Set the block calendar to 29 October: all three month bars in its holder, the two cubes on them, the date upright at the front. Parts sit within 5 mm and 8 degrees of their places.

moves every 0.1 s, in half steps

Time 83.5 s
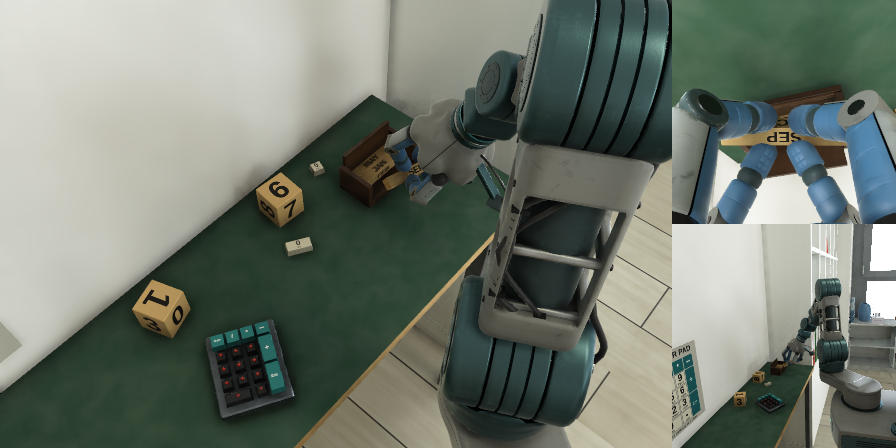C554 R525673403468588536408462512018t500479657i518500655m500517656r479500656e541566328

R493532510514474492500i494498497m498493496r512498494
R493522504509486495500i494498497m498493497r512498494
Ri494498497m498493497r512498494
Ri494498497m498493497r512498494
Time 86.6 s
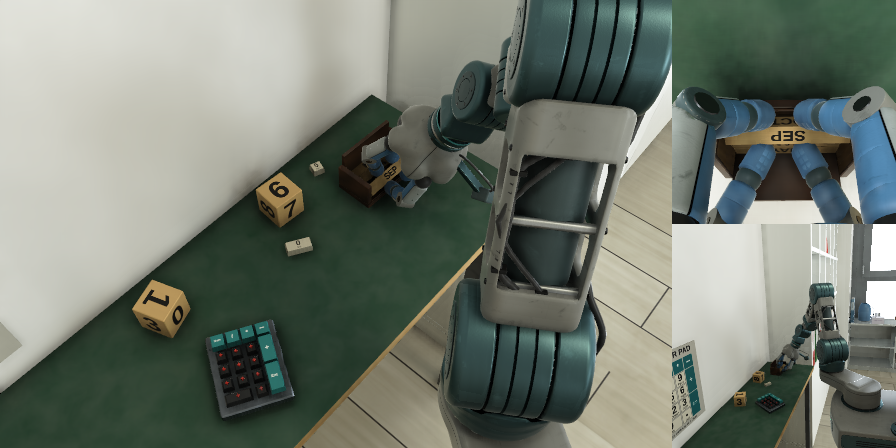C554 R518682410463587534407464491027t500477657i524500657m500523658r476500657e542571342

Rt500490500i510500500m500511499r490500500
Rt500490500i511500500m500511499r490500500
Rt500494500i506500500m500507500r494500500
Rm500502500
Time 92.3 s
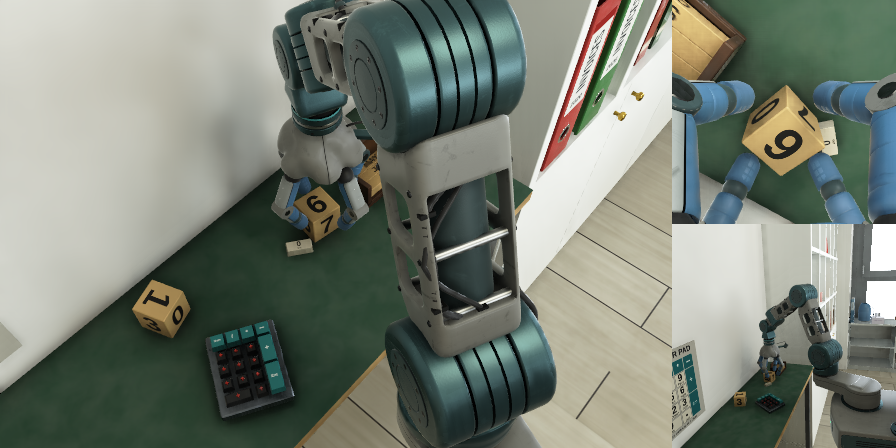C554 R493675391500600500426500433066t500457658i543500658m500542658r458500658e516570336

R505472488500506500500
R508484477500506500500
R509496473500506500500
R507506479500506500500
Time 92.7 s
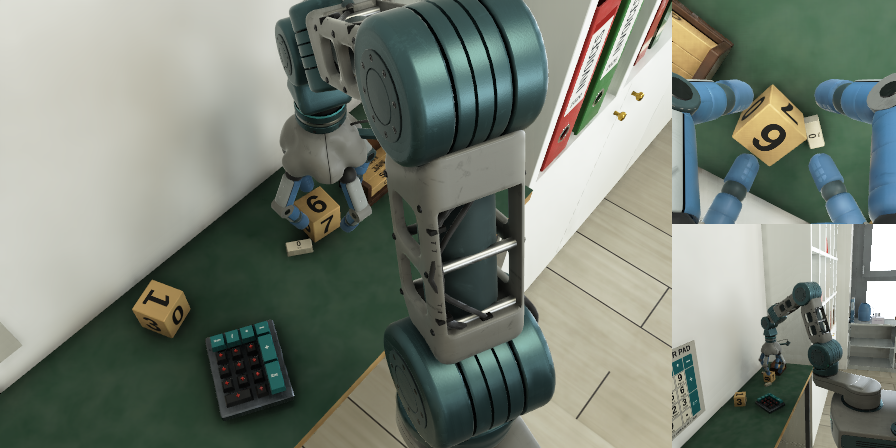C554 R494672387500600500423500436067t500457658i544500658m500543658r457500658e518568331

R504512491
R499514498500502500500
R498512501
R494508508
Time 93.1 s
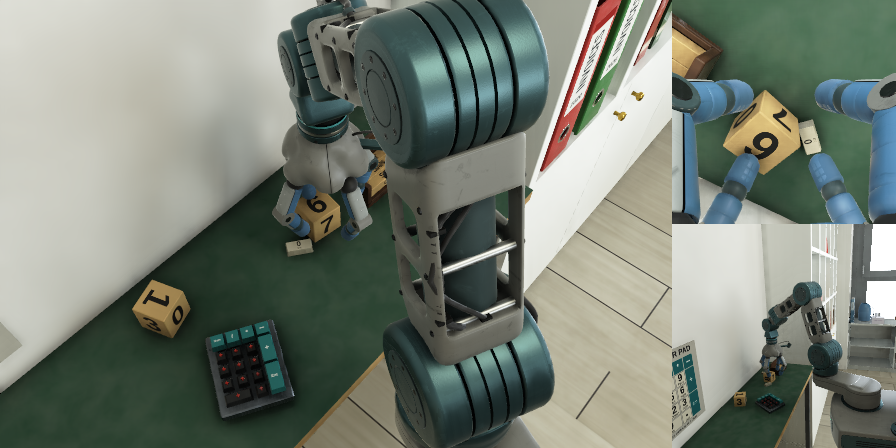C554 R494674386500600501422500438067t500457658i544500658m500543658r458500657e517568331

R487508514498500499500
R483510520r497500501
R485512519r495500501
R488516516r495500501
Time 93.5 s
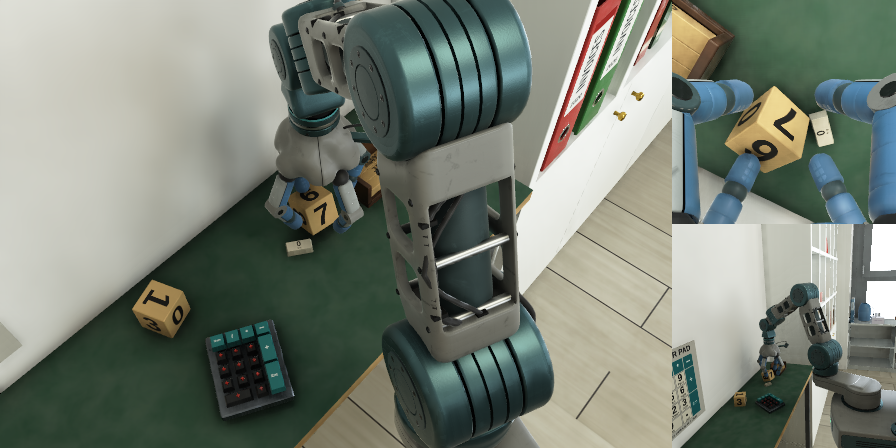C554 R491674390499600501422500438067t500457658i544500658m500543658r457500657e515569334

R487516514r497500501
R487516514r500500501
R488514516
R487508518r502500500
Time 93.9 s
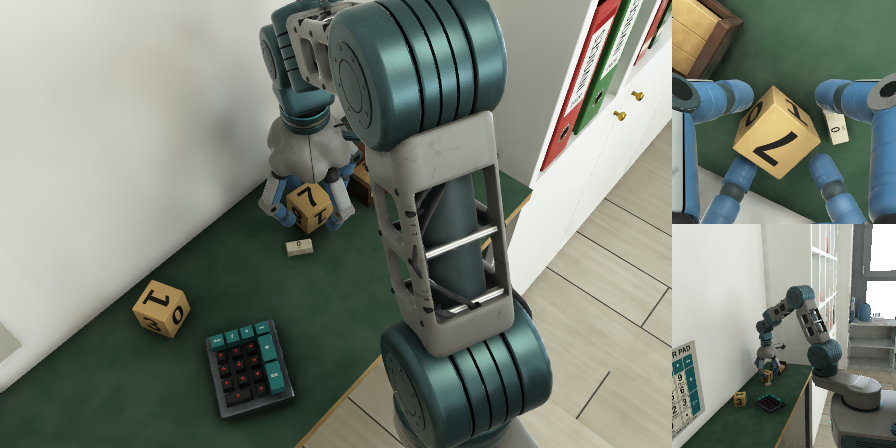C554 R489677393500600500422500438067t500457658i544500658m500543658r454500658e513572339

R486504517r502500500
R487500514
R492500509
hold
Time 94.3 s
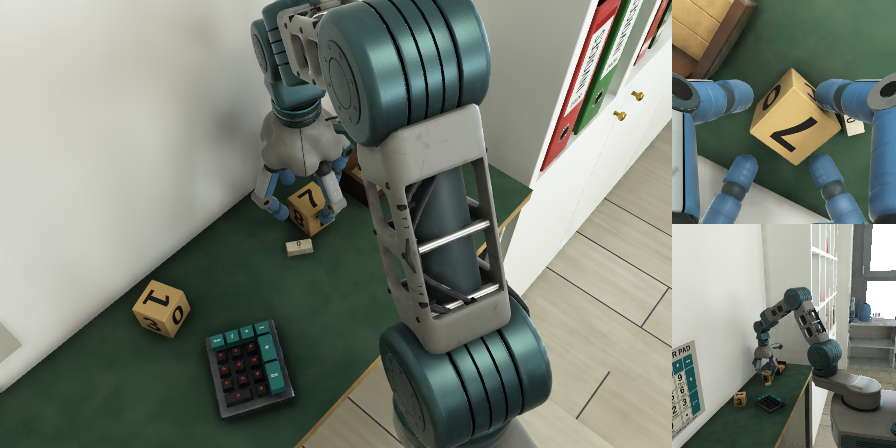C554 R486678396500600500422500438067t500457658i544500658m500543658r456500658e511574341

hold
hold
R503500497500498500500t500505500i494500500m500494500r506500500
R506500492500494500500
R507498490500494500500t500505500i494500500m500494500r506500500
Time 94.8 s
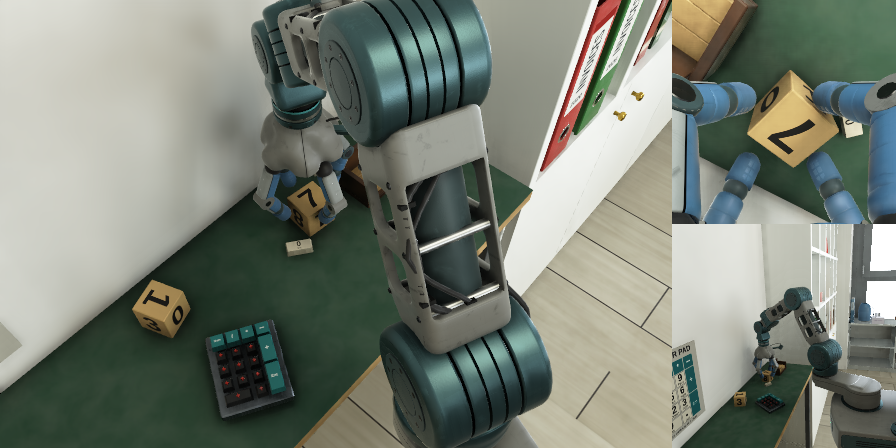C554 R487678396500600500423500436060t500460658i540500658m500539658r460500658e511573341

R507498490500494500500t500505500i494500500m500494500r506500500
Rt500505500i494500500m500494500r506500500
Rt500505500i494500500m500494500r506500500
Rt500505500i494500500m500494500r506500500
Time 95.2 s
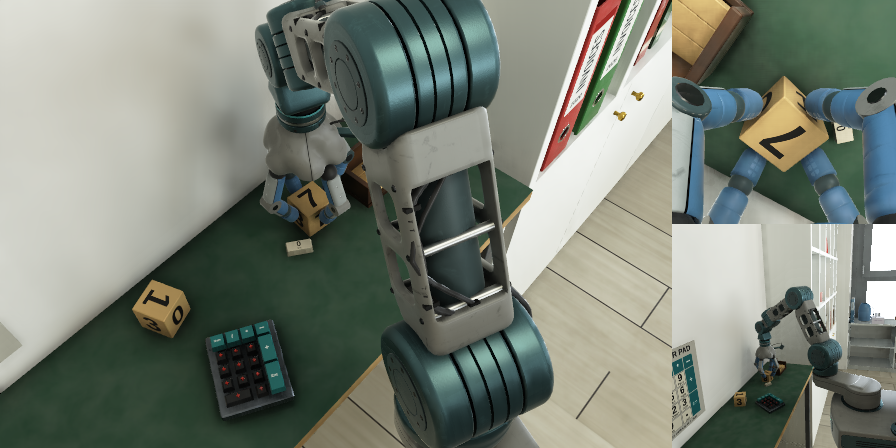C554 R488678394500600500425500434047t500466657i534500658m500533658r466500658e512573340

Rt500505500i494500500m500494500r506500500
Rt500501500i497500499m500497499r503500499
R500498500t500504498i492500497m500492497r508500497
R500488500t500508496i487500494m500486494r513500494
R500476500t500510496i484500493m500484493r515500493
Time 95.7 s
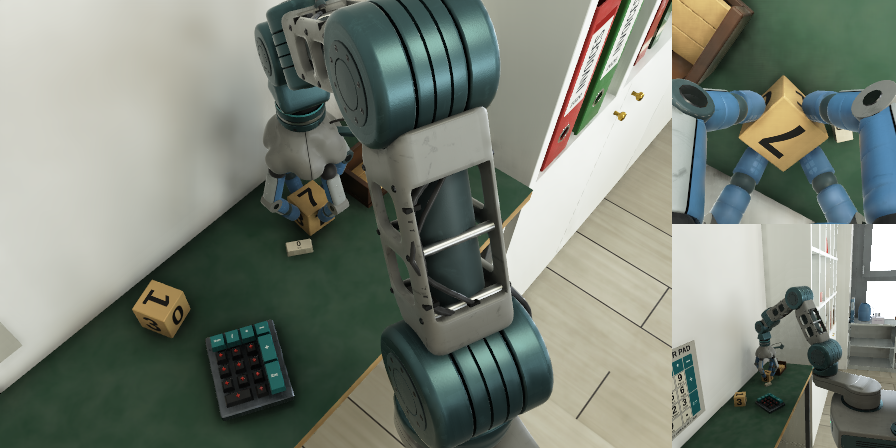C554 R488677394500600500425500434043t500468657i531500658m500531658r469500658e512572339

R502464499501508502500i485500494r515500494
R502456501501518502500
R507452502502530501500
R511454503502544501500e505488474
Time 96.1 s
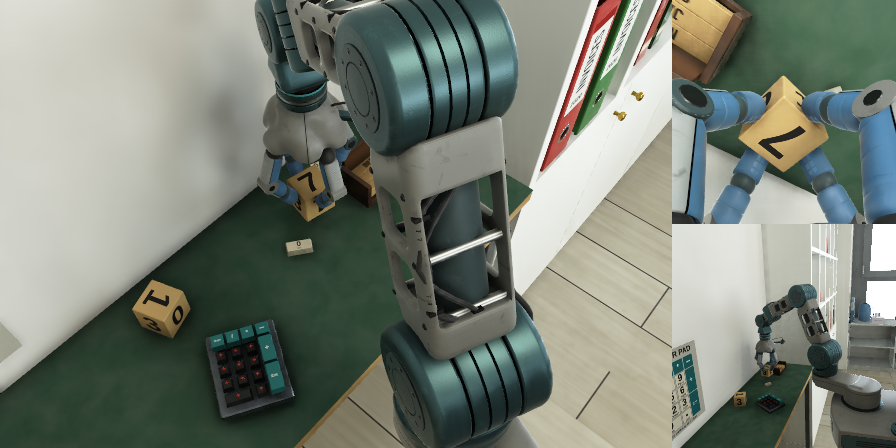C554 R488668394499600501417500444043t500468657i531500658m500530658r469500657e514570335

R518456505501558504500e505490476
R523458506502570506500
R529464508502576508500
R536470510500578508500
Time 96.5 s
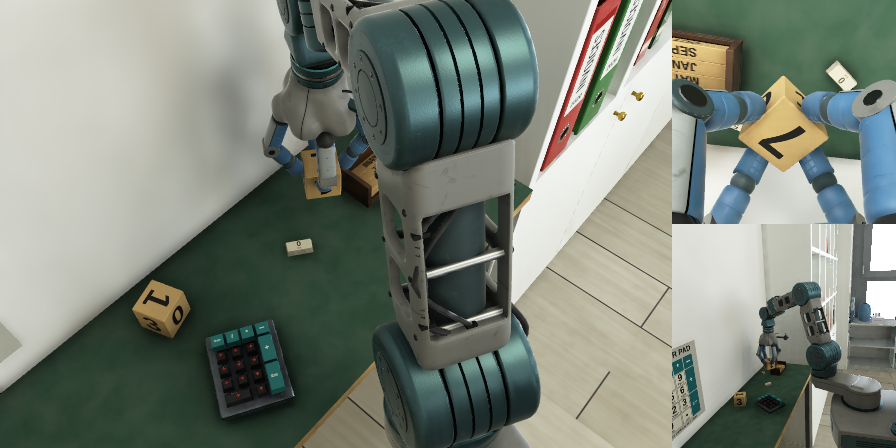C554 R493659396496600504401497490043t500468657i531500658m500530658r469500657e516568330

R539476514500580508500
R542480515498580509500
R543482513498578509500
R546486514498578509500
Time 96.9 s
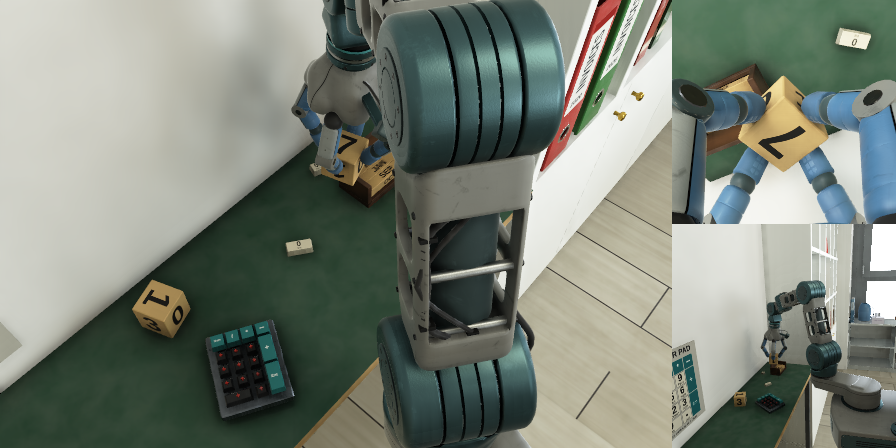C554 R502655399493600507412490546042t500468657i531500658m500530658r469500657e520567327

R546488514496578509500
R546488514497580511500
R546490514497580511500
R545490512496578514500
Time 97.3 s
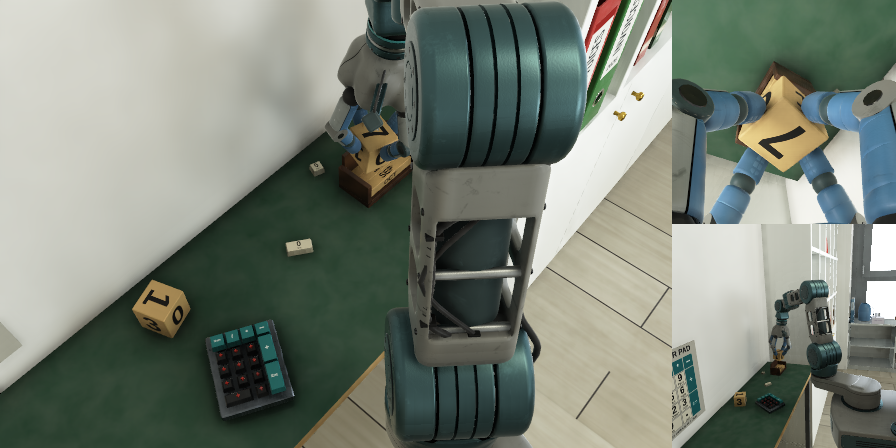C554 R511653401490599510453486587042t500468657i531500658m500530658r469500657e523566327

R546492514496578514500
R546494516494578514500
R544498514494578514500
R544502514494578514500
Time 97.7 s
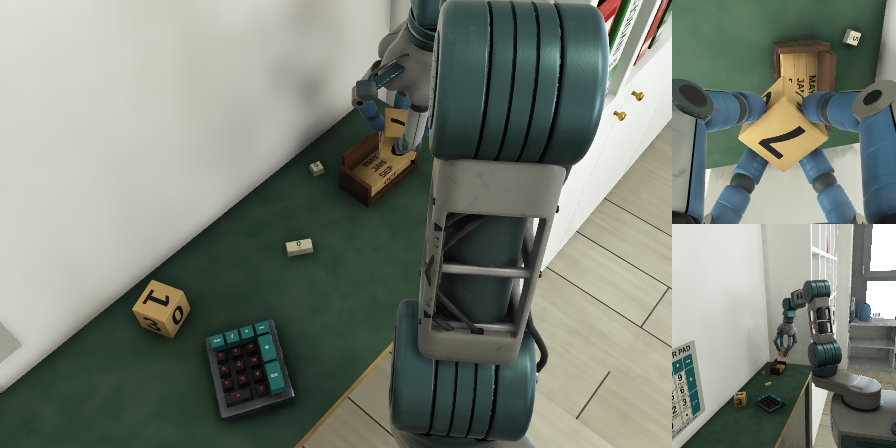C554 R521651405486598513510488599042t500468657i531500658m500530658r469500657e527566328

R537514514494574514500
R525528516494568514500
R508538514493556512500
R495540512495544510500
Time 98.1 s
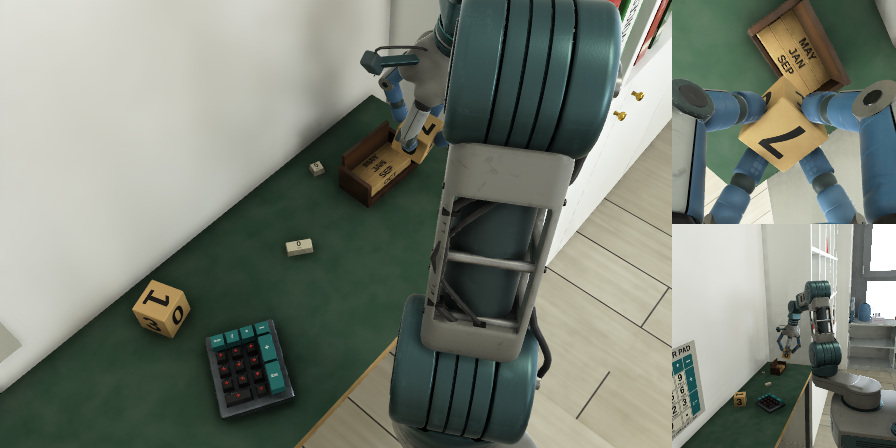C554 R526657408483597516557497582042t500468657i531500658m500530658r469500657e530568331

R492532509498528507500
R493520506499516504500
R497508503501508502500
R498502501
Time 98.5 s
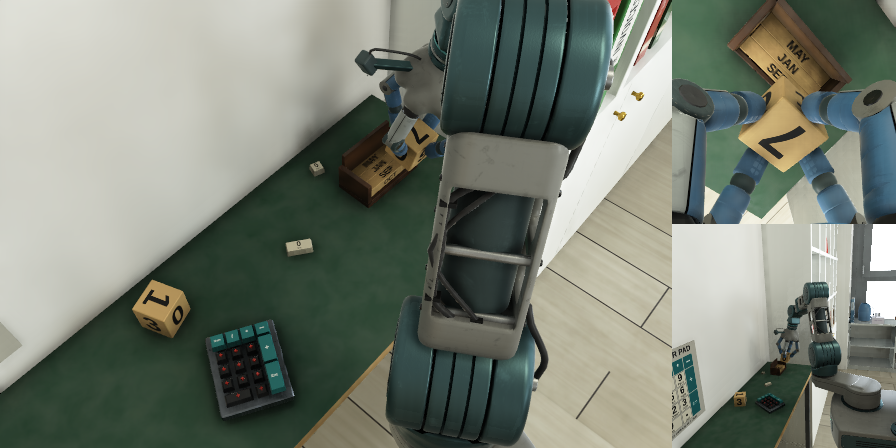C554 R525662409482597517569500572042t500468657i531500658m500530658r469500657e529569334

hold
hold
R497506505
R490512509
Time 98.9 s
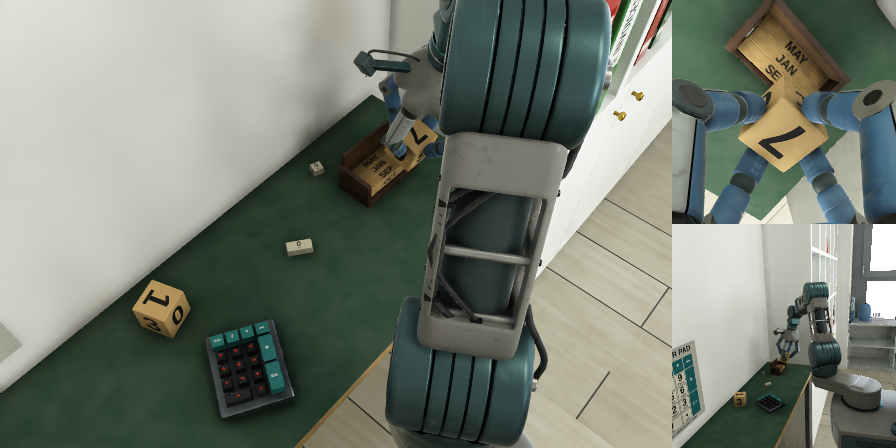C554 R524663410482597517569500572042t500468657i531500658m500530658r469500657e529569334

R482518516
R477520521
R478524523
R481524520
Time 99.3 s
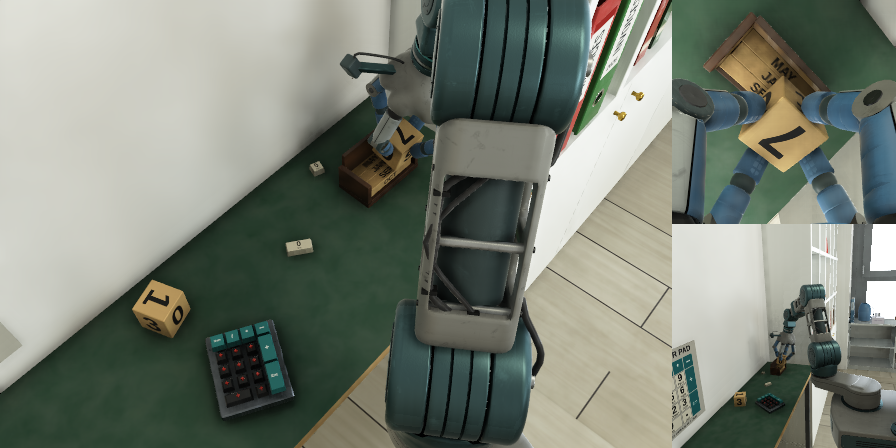C554 R520667414482597517569500573042t500468657i531500658m500530658r469500657e528571339

R488522516
R497516511
R502510508
R503506503
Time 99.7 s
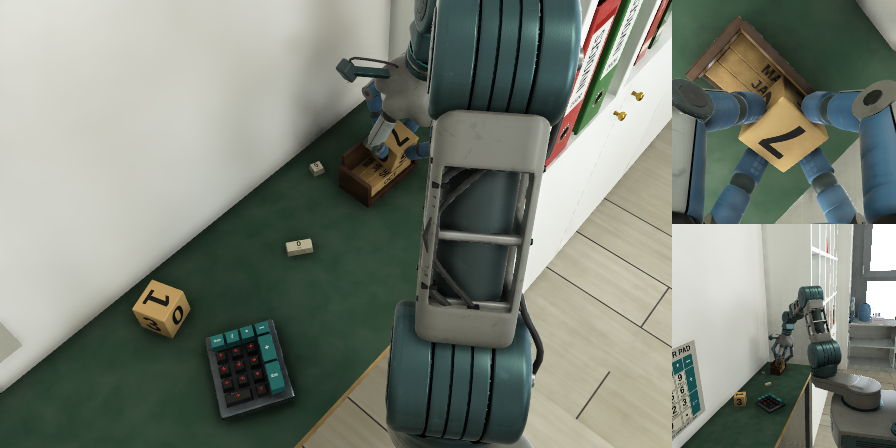C554 R519671417482597517569500573042t500468657i531500658m500530658r469500657e528573342

R502502501
hold
R500500500
R500500500
hold
Rt500504499i492500498m500492498r507500498
Rt500501500i499500500m500501500r500500499
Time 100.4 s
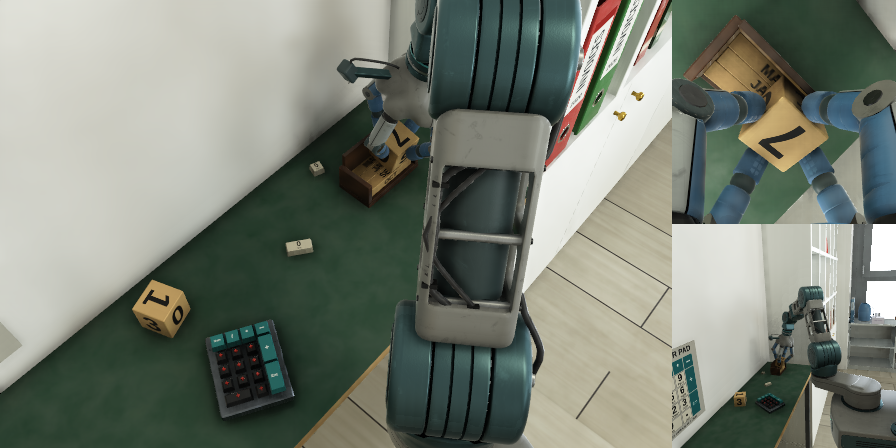C554 R519671417482597517569500573043t500468657i532500658m500531658r469500658e528573343

Rt500498500i502500500m500502500r498500500
Rt500496500i504500500m500504500r496500500
Rt500493500i507500499m500508499r493500500
Rt500494500
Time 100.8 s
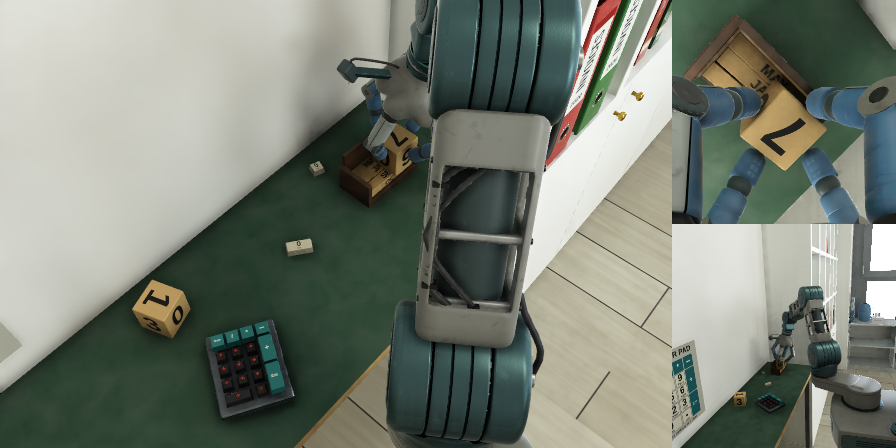C554 R519671417482597517569500573055t500462657i537500658m500537658r463500658e528573343

Rt500497500m500504500r496500500
Ri501500500m500501500
R498500501503502503500
R495498504509500510500
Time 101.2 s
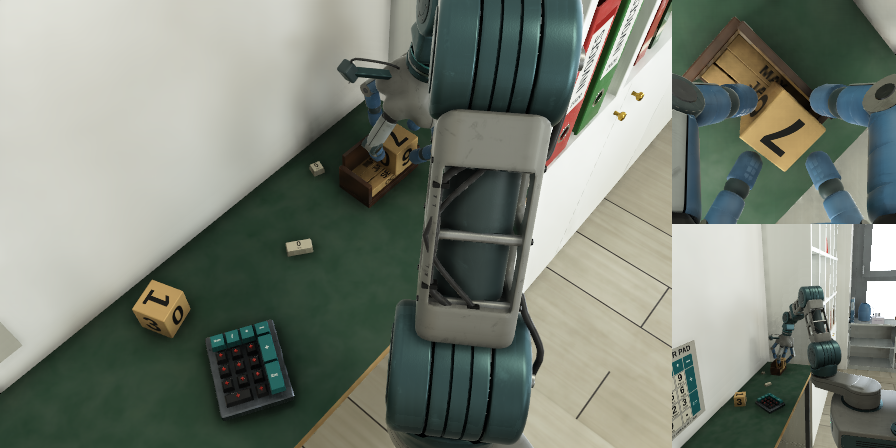C554 R519671417481596519569500572059t500460657i539500657m500539658r461500658e528573343

R495498504515500516500
R495498506516500518500
R495498506512500513500
R493498506506500507500
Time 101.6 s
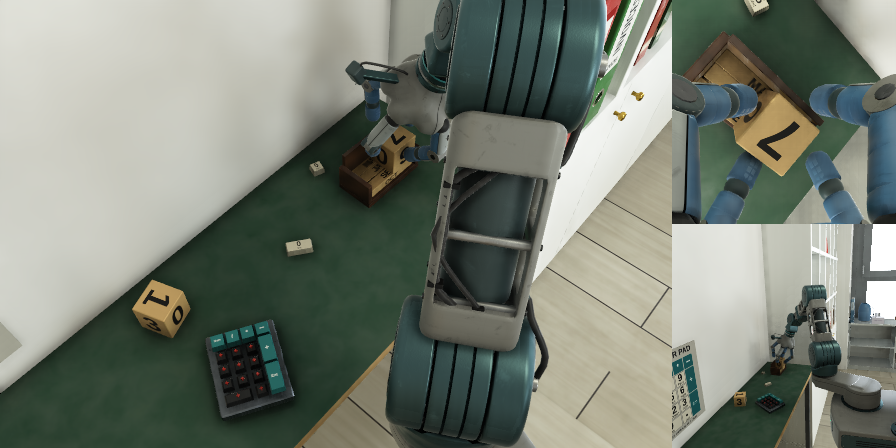C554 R518670418471592528569500572059t500461657i539500657m500539658r461500658e531572341

R495500504
hold
hold
hold
R501490498t500496500i505500500m500504500r495500500
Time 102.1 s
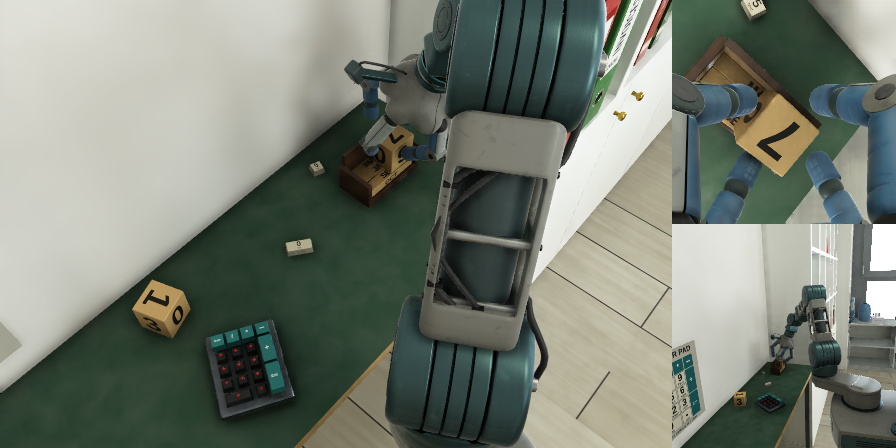C554 R517670419471591528569500572059t500461657i539500657m500539658r461500658e531572341

R505476494r494500500
R509458487i504500500m500504500r496500500
R504450476r499500500
R474458460501496496500
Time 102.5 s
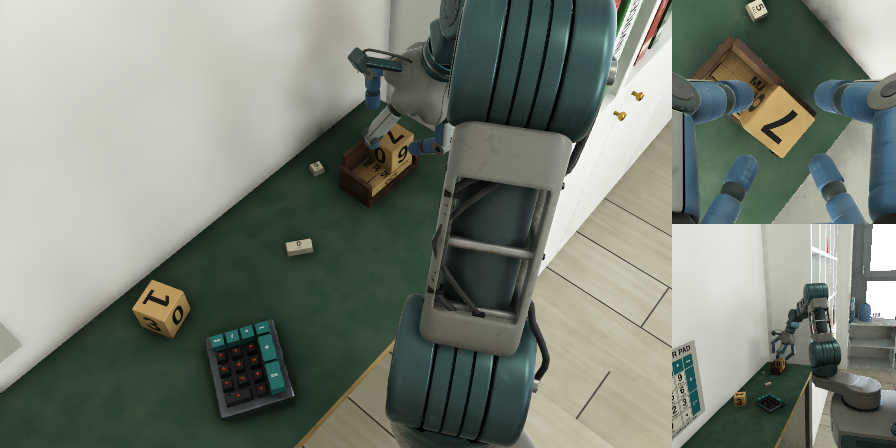C554 R518663416471591528569500572067t500457657i544500658m500543658r456500658e531570335

R440474442504494491500
R420490433503494489500
R419498434503494489500
R419502436503492489500
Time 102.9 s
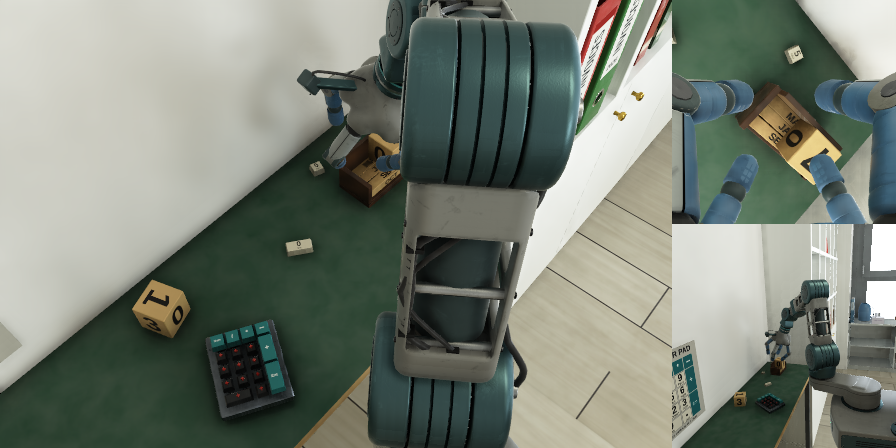C554 R504659403476593529566493575068t500457657i544500658m500544658r456500658e520566321

R417502435503492489500
R417502435503494489500
R419502434503494489500
R419500434501492489500
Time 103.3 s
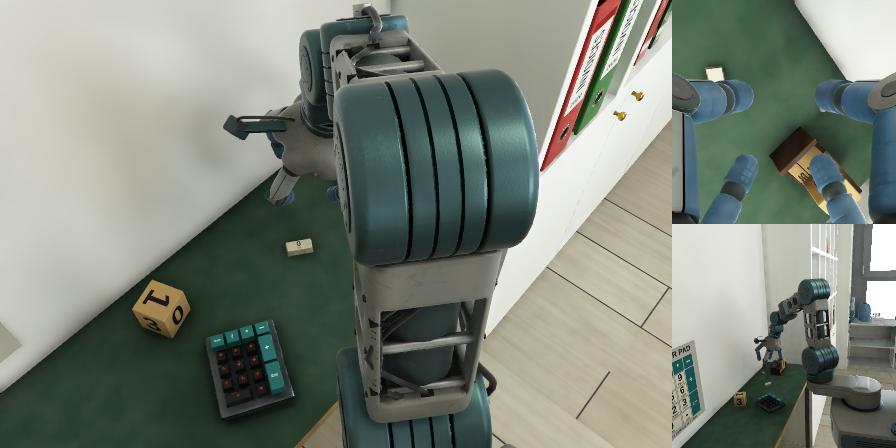C554 R486660390482593531561486578068t500457657i544500658m500544658r456500658e511564308

R419500434501492489500
R419502436503494489500
R417502436503494489500
R417502435502494487500
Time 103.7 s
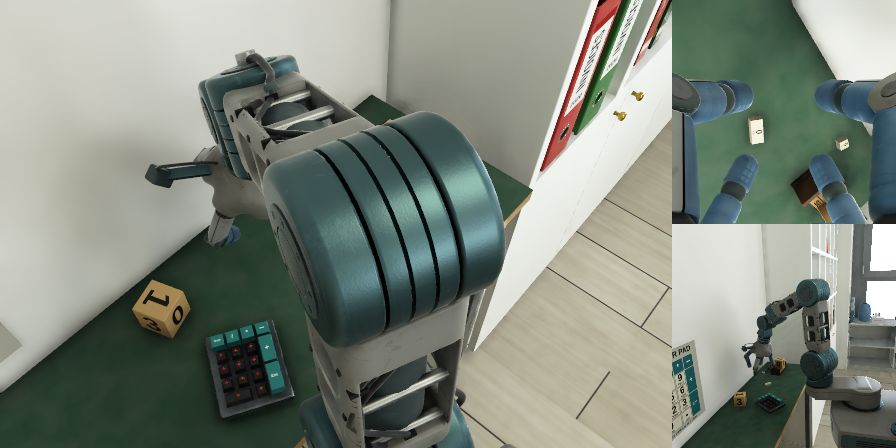C554 R469660376488594532556480581068t500457657i544500658m500544658r456500658e505564299

R419502434502492487500
R419502434501492489500
R419502436501494489500
R420504438503494489500
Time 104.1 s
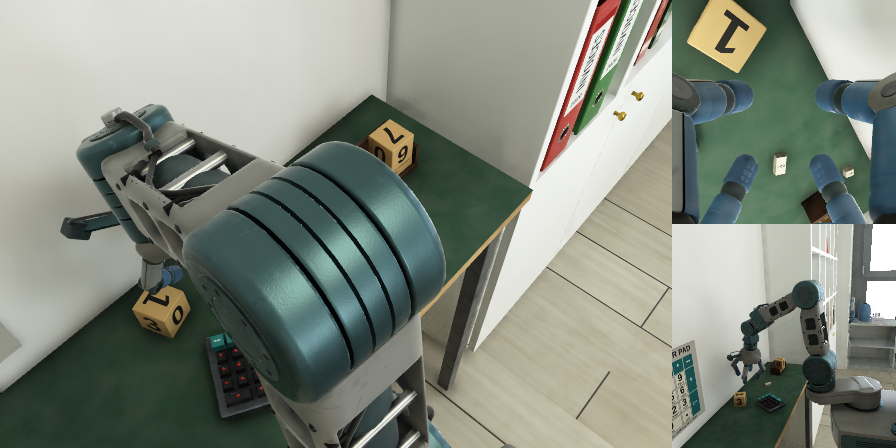C554 R452661362494595532550475583068t500457657i544500658m500544658r456500658e496565293

R425508441503492489500
R446522457501492489500
R471536477501494489500
R487536491501494489500
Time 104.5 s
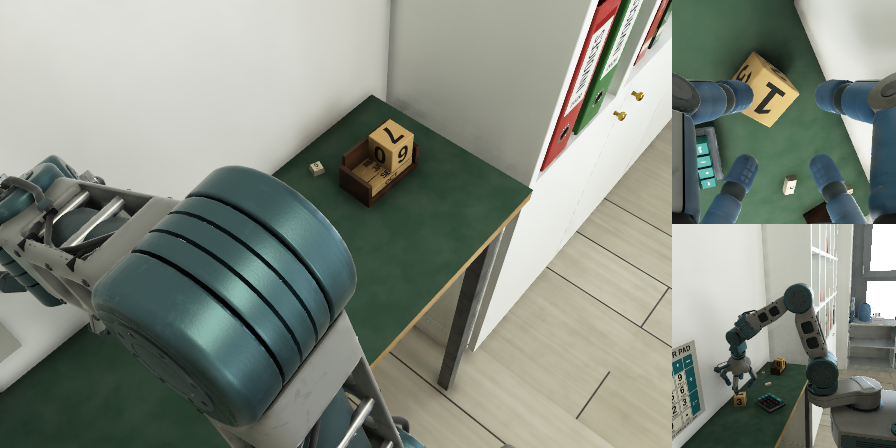C554 R440665353501594533543470585068t500457657i544500658m500544658r456500658e486567292

R497524497501492489500
R500510500
hold
R500500500
hold
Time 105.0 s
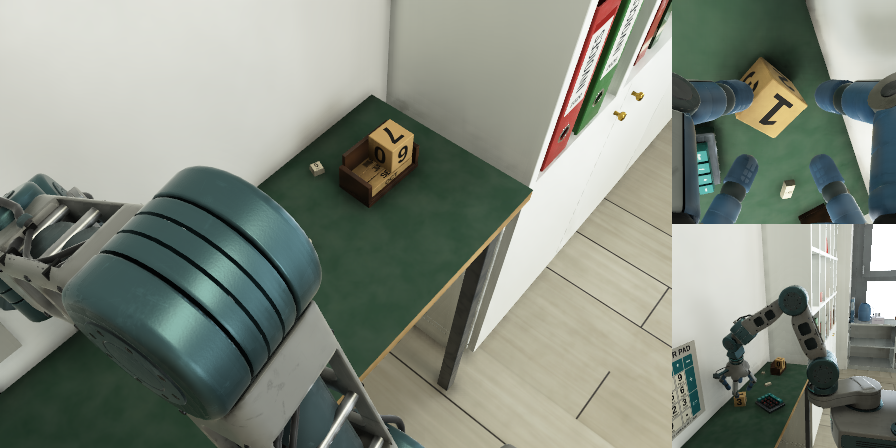C554 R440668353504594534539467586068t500457657i544500658m500544658r456500658e483568293

hold
R501512502t500502499i497500499m500497499r503500499
R502524501t500505499i492500498m500492498r509500498
R503532503t500501500i497500500m500497500r503500500
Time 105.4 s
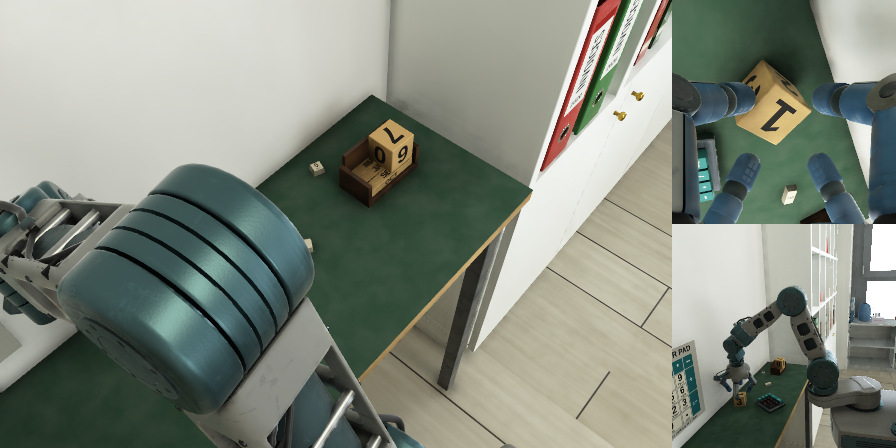C554 R440672353504594534539467586061t500460657i539500656m500539657r461500657e482569294

R502536501500498500500t500504500i494500499m500493499r506500499
R502538501t500499501i502500501m500502501r498500501
R500536500
R500530500r497500501
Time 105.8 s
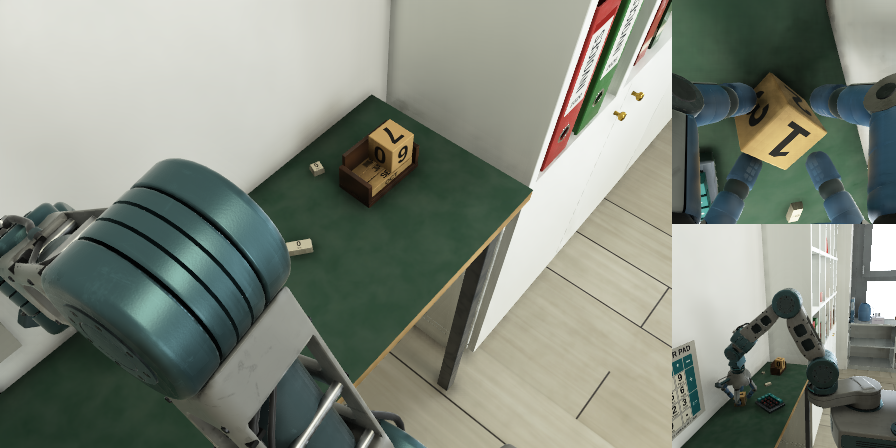C554 R440679353504594534538467586061t500459658i540500657m500539657r460500657e479571297

R499520498
R500506492492500500500
R499494484484500501500
R499490482476500503500
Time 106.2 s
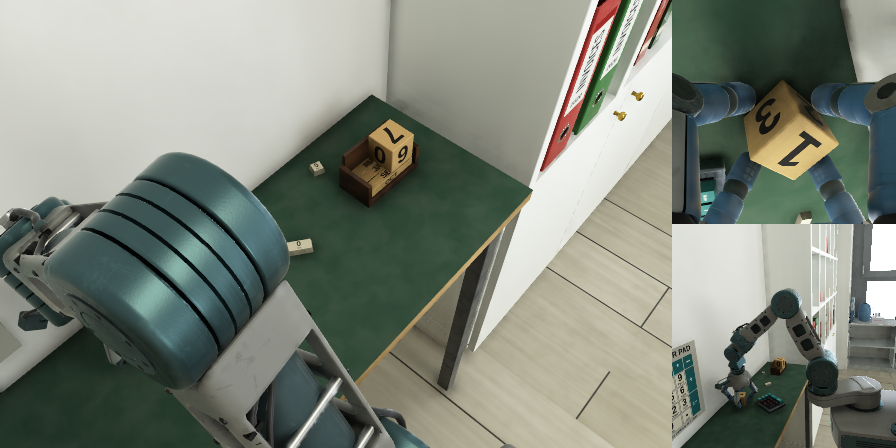C554 R440680351504596526538474589062t500459658i540500657m500541657r460500658e479571298

R499490482472500504500
R497490482468500505500
R499490482468500503500
R499490484476500503500
